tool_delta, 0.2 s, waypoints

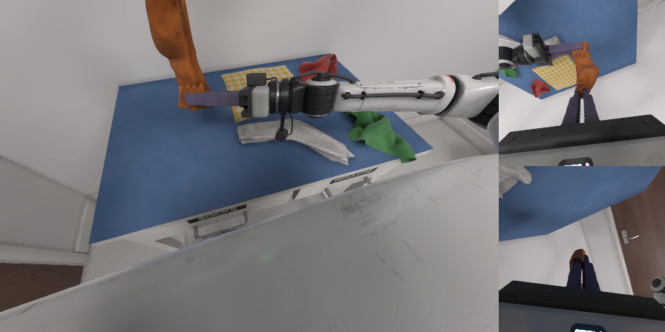R -122 235 319, -99 10 12, -15 -45 -88, 4. L -113 35 332, 3 82 57, -100 0 6, 8. Base. Head -19 58. Camera 1138, 0 85 53, 100 0 0

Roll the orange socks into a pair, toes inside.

R500500500503498517501 L502496502501500501499 B500500500
